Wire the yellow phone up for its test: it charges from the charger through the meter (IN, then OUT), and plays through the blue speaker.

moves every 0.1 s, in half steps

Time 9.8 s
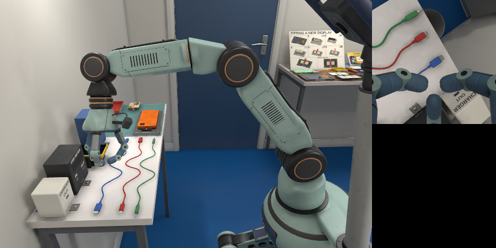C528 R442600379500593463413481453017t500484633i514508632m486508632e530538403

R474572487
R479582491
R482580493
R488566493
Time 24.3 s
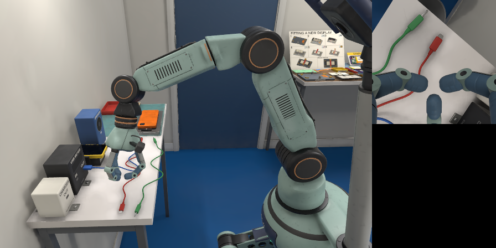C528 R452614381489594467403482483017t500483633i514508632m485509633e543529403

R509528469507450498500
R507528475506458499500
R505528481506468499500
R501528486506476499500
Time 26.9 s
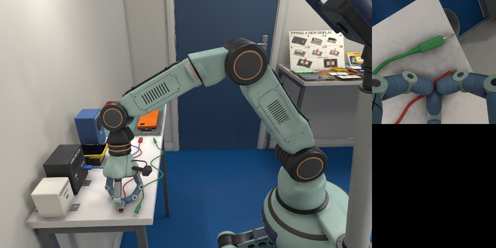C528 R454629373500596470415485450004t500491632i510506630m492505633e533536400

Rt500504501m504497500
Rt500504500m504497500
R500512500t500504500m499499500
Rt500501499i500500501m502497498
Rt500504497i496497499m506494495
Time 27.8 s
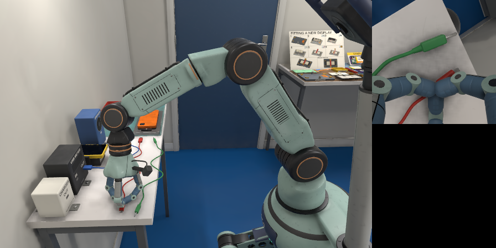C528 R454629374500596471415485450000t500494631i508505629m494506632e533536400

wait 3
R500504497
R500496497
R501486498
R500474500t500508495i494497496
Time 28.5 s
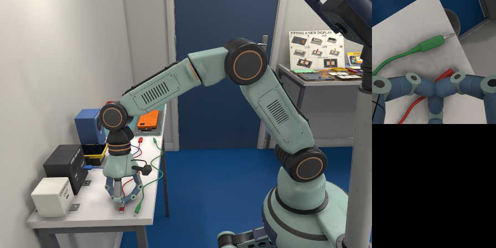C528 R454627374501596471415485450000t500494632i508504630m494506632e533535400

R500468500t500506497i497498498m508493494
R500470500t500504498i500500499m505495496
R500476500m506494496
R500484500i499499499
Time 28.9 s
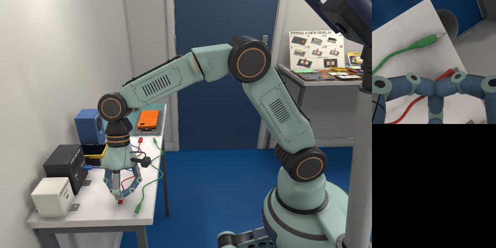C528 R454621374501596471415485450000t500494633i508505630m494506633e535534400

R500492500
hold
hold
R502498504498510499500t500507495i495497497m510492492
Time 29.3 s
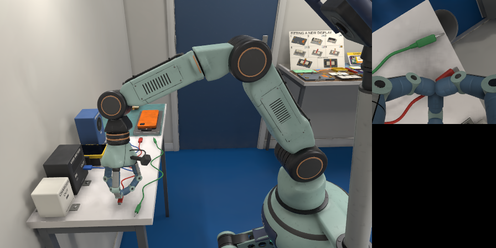C528 R454620374501596471415485450000t500494633i508505630m494506634e535534400

R502494507497520500500t500511492i490495493m514490487
R503492513497528500500t500512491i489494492m515489486
R503492515496536499500m516489486
R503490518494544501500t500512491
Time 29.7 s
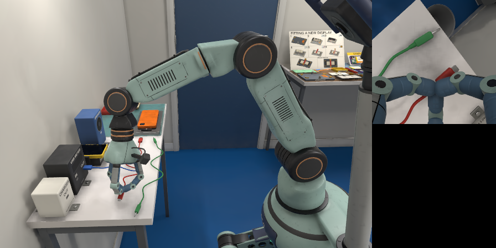C528 R454619376495595469406485469000t500495633i507505630m494506633e539532402

R502490520493550502500
R499490520493552502500t500513490i488493490m517487484
R495492519493554502500
R492494517495552503500t500515487i485491486m520486480
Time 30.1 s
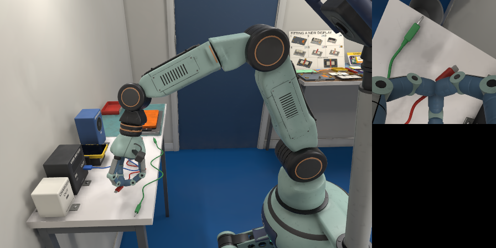C528 R454617380481593469402482508000t500495633i507505631m494506634e547528403

R487496516493552505500t500513489i488493489m518487483
R482498516495552506500t500515487i485491486m520486480
R477502515496552505500t500515488
R472504513496552505500t500512491i489493491m516488486
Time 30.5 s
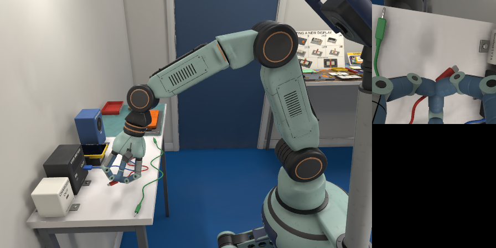C528 R449617384466591476414480546000t500495633i507505631m494506634e550526403

R464506512497554507500
R458508510497552507500i489493490m516488485
R454510509497552507500t500513489i487492488m518487483
R454510509498546506500t500513490i488493489
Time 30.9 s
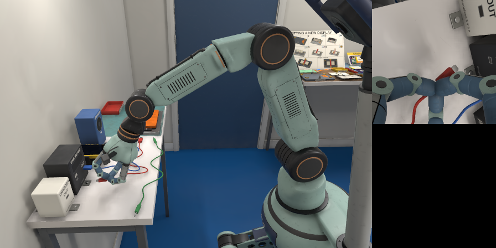C528 R440618387455589490440478576000t500495633i507504631m494506634e547527402

R457510506499540504500t500515488i486492487m519486481
R459508506499532504500t500514489m519486482
R463506504499522504500t500512491i489493490m516488485
R472506503500514503500
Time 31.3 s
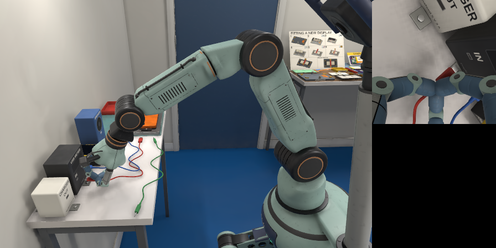C528 R431620389451587501460477589000t500495633i507505631m494506634e540531400

R483504502
R492502501
hold
R500500500
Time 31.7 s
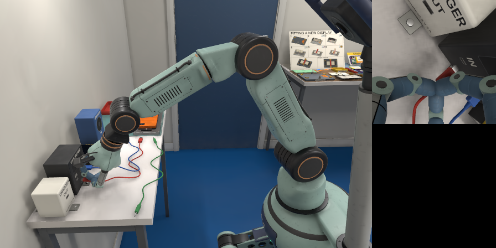C528 R428621389451587503463476590000t500495633i507505631m494506634e538532399

hold
hold
hold
hold
hold
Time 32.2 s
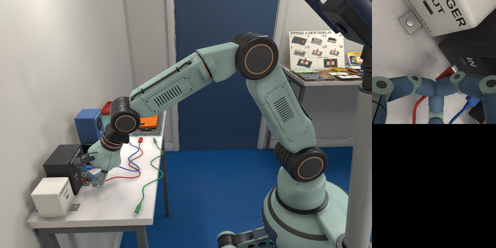C528 R429620389451587503463476590000t500495633i507505631m494506634e538532399

hold
hold
hold
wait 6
R497500497503506500500
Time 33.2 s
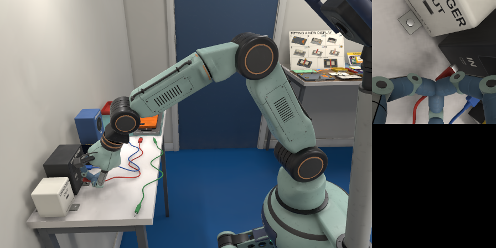C528 R429620389451587503463476590000t500495633i507505631m494506634e538532399

R493500497506510499500
R490500497506506499500
R491500498
R494500501
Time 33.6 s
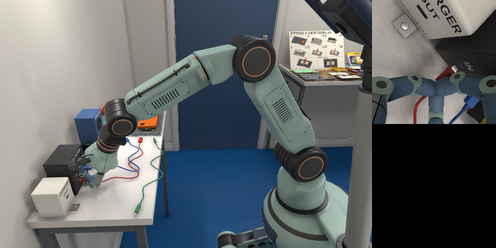C528 R427620389451587508467473590000t500495633i507505631m494506634e536534398

R494500501
R493500499
R493500499
R494500501
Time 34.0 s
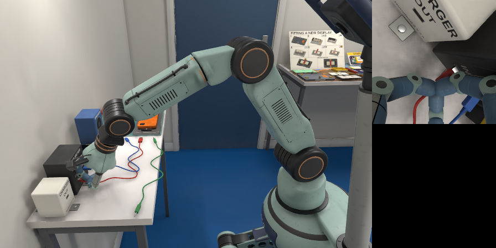C528 R426620388451587508467473590000t500495633i507505631m494506634e535534398

R494500501t500515488i486491486m519486481
Rt500517485i483490483m522484477
Rt500519483i481489480m524483473
Rt500521481i479487477m526482470
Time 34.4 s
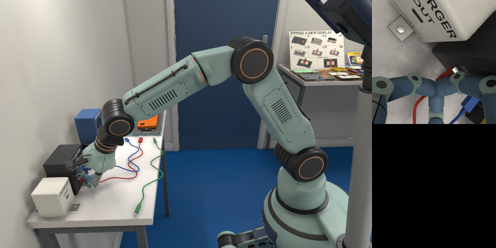C528 R425621389451587508467473590000t500495633i507505631m494506634e535534398

Rt500522479i477486473m528481466
R494500501t500523477i476486471m529480463
R492500501499500504500
R487498500501500508500t500523478m529480464
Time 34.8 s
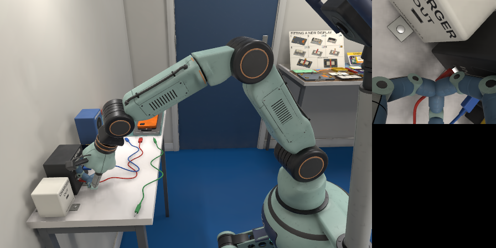C528 R425621389450586508467473590000t500496633i507505631m494506634e535534398

R483496499501500511500
R480496499501500511500
R476496498500500510500
R471498497i476486472m528480465
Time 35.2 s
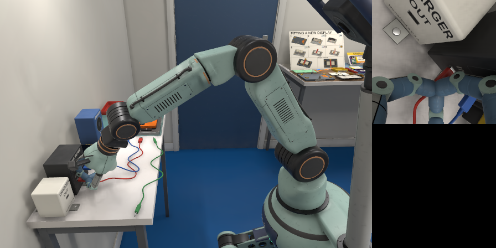C528 R424620389444583509469470590000t500496633i507504631m494506634e536534398

R473500499500500503500t500521481i478487476m526482469
R470500499t500519484i481488480m524483474
Rt500517486i483490483m522484478
R473502499t500514489i486492487m519486482
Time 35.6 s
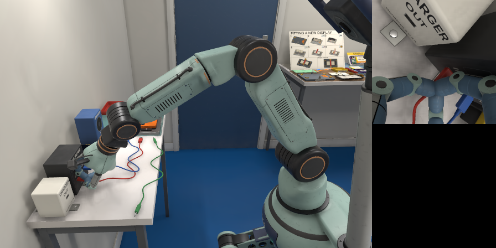C528 R424619389444582509470469590000t500495633i507504631m494506633e536534398

R480500499t500512491i489494490m516488486
R488500498t500510493i492496493m513490489
R496500499t500508496i496498496m510492493
R501498498t500506497i498499498m507493495
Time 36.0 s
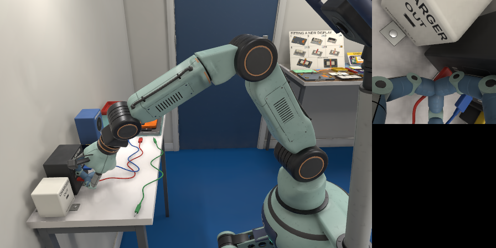C528 R424619389443582509470469590000t500495633i507504632m494506634e537533398

R504498498
R503500500
R503500500t500507495i496498497m508492493
Ri495497496m509492492
Rm510491492
Rt500508494i494497495m510491491
hold
Rt500504495i497498496m506493493
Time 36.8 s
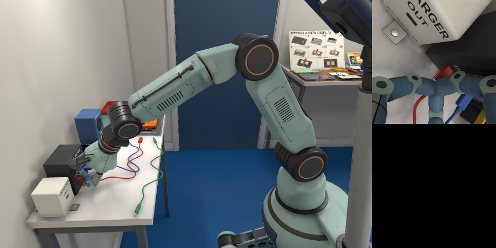C528 R425619389443582509470469590000t500495634i508505632m494506634e538532398

R500500500t500495497i502501499m498498496
Rt500489499i506503501m492502498
R503500500t500489500i506504502m490502499
R506500499t500493501m490503501
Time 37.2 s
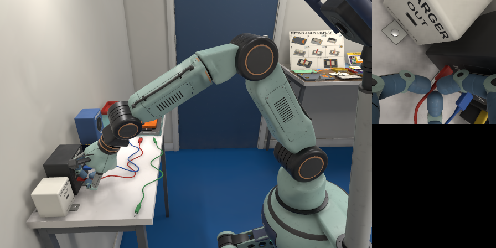C528 R425619389443582509470469590012t500485632i512507632m489507632e538532398

R507498501t500498500m495502501
R515488504500506500500m499501501
R525478510498512499500m501500500
R540470524498522496500
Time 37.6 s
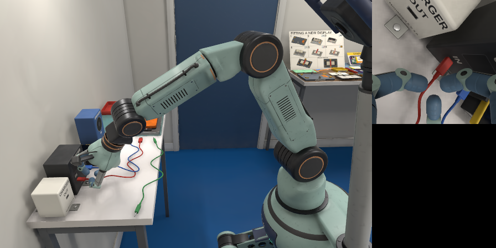C528 R428616390444582511474470592018t500483632i514508632m485509633e541530399

R549468542498534493500
R552470557498542493500
R550474569496548492500
R545482575496552492500
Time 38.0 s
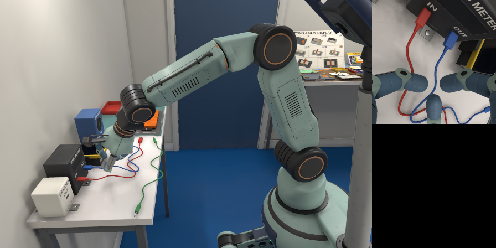C528 R440610402453585524501473596018t500483632i514508632m485509633e549527401

R538490580496554492500
R530498584495552493500
R524506588492552494500
R518512589492552494500
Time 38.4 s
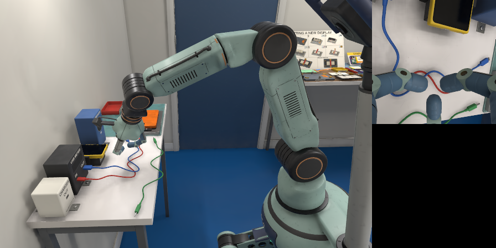C528 R447609420469588536537476590018t500483632i514508632m485509633e549527403

R515518589494554495500
R512522590495552496500
R511526588493550497500
R507530577494546498500
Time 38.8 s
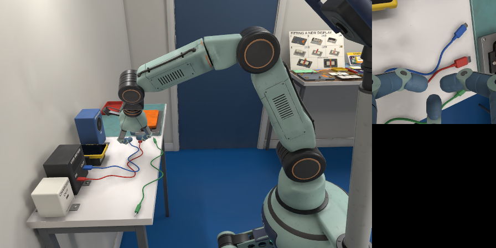C528 R451614440487591539568479570018t500483632i514508632m485509633e541530406

R505530563496538499500
R505530545496530499500
R502528532497524500500
R499524520500516500500
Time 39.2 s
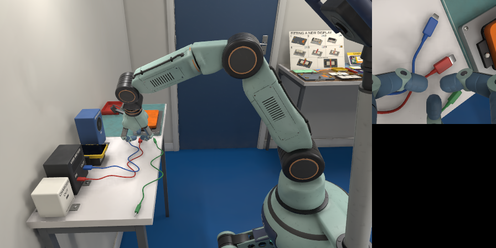C528 R452620451497593538583481552018t500483632i514508632m485509633e534535410

R500516510500508500500
R502508504
R502502501
R500500500500500500500
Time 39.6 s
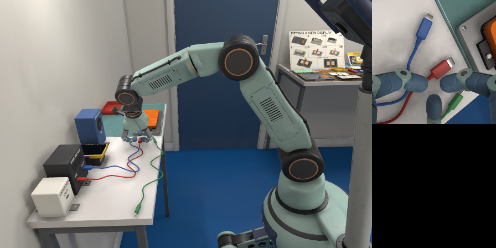C528 R453622452499593538585481549018t500483632i514508632m485509633e533536411

hold
hold
R500504500500494500500
R499510502500486500500
R497516503500480500500
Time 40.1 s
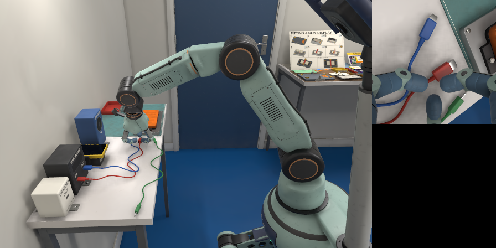C528 R452624452496593537582481555018t500483632i514508632m485509633e533535411

R499518504500480500500
R499518504500486500500
R499514504500494500500
R499512502
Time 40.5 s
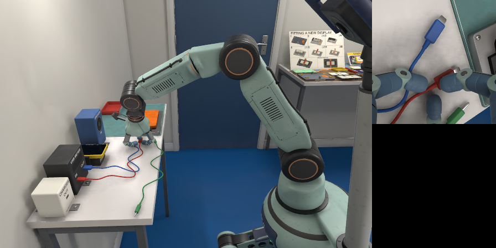C528 R452628453493593537577481562018t500483632i514508632m485509633e534535411

R499508502
hold
hold
R502504501t500504500i496498500m503497500
R502506501
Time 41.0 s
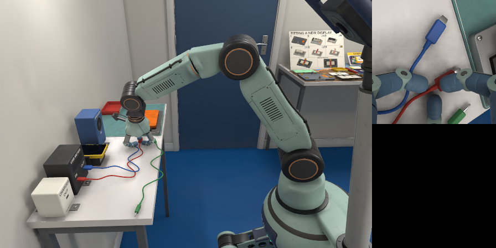C528 R452628453493593537577481562016t500485632i514508632m486508632e533535411

R502508501t500504500i496498500m504498500
Rt500504501i496498501m504498501
R500510500498500499500t500504500i497498501m504498500
R500512500t500504500m504498500
